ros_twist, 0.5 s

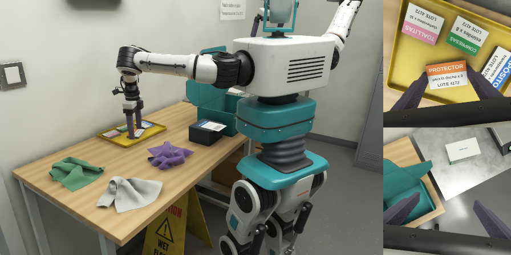R 448 -301 400, 34 -6 -94, -17 -99 0, 128. L 528 391 16, 0 0 -100, 77 -64 0, 89. Base. Camera -642 752 536, 80 -46 -38, -50 -87 -1

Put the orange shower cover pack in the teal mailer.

right_twist: {linear: {x: 0.000, y: 0.000, z: 0.000}, angular: {x: 0.00, y: 0.00, z: 0.00}}
right_gripper: {position: 0.128}
left_twist: {linear: {x: -0.023, y: -0.011, z: 0.111}, angular: {x: 0.00, y: 0.00, z: -0.05}}
left_gripper: {position: 0.087}
cmd_vel: {linear: {x: 0.000, y: 0.000}, angular: {z: 0.000}}
